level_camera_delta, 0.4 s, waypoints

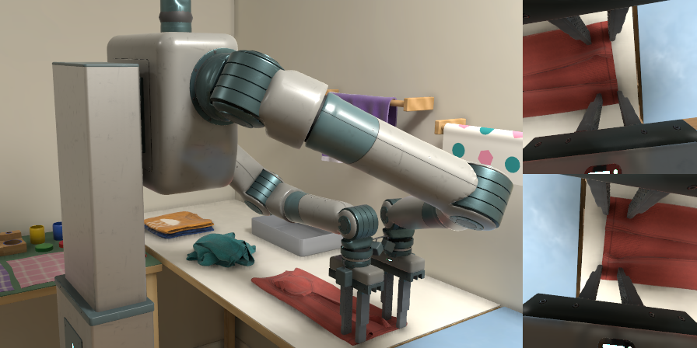R 319 614 1292, 0 100 0, -55 0 84, 36. L 211 614 1219, 0 100 0, 55 0 -83, 36. Base. Camera 631, 0 20 98, 100 -1 0

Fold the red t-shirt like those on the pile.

R498503503500500500489 L497503503500500500488 B500500500
